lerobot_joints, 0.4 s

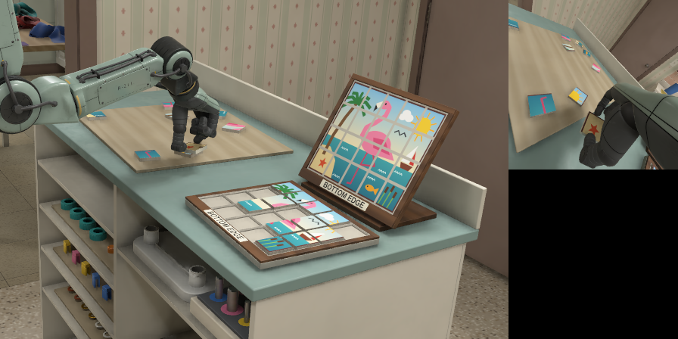R joints -31 2 103 15 -71 -24, 469 315 58, 0 1 -100, 57 82 0, 27, tips 22 25 130, 22 87 131, 8 54 76, -14 51 68. Torso joints 787. Base. Camera 376 -1286 611, 14 93 -35, 99 -12 7
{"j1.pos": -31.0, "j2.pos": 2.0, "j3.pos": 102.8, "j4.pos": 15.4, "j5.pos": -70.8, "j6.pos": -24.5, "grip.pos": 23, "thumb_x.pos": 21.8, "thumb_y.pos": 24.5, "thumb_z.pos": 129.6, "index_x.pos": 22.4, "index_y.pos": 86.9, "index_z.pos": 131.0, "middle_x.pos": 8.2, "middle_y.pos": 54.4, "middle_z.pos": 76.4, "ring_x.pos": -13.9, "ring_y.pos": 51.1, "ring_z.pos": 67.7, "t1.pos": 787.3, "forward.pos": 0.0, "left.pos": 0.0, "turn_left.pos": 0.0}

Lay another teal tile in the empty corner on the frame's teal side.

{"j1.pos": -15.4, "j2.pos": 4.9, "j3.pos": 99.4, "j4.pos": 32.3, "j5.pos": -85.7, "j6.pos": -58.6, "grip.pos": 10, "thumb_x.pos": 22.1, "thumb_y.pos": 35.5, "thumb_z.pos": 126.5, "index_x.pos": 24.1, "index_y.pos": 75.0, "index_z.pos": 127.0, "middle_x.pos": 8.2, "middle_y.pos": 54.4, "middle_z.pos": 76.2, "ring_x.pos": -13.9, "ring_y.pos": 51.1, "ring_z.pos": 67.5, "t1.pos": 787.3, "forward.pos": 0.1, "left.pos": 0.0, "turn_left.pos": 0.0}
